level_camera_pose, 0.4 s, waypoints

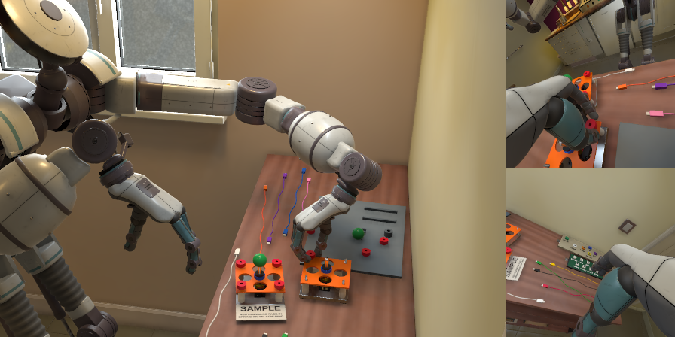R -170 741 1108, 0 100 0, 92 0 -40, 119, tips 21 -14 152, 30 130 154, 6 130 155. L 159 987 1480, 0 100 0, 92 0 40, 16, tips 21 -38 154, 34 -75 155, 9 -74 154. Base. Camera 1059, 0 45 89, 100 -1 0
R457685527500600500592500460119t500500500i500500500m500500500 L540747620500600500592500540016t500500500i500500500m500500500 B500500500

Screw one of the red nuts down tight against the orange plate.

L540747620500600500551500586023t501504500i500495500m500495500
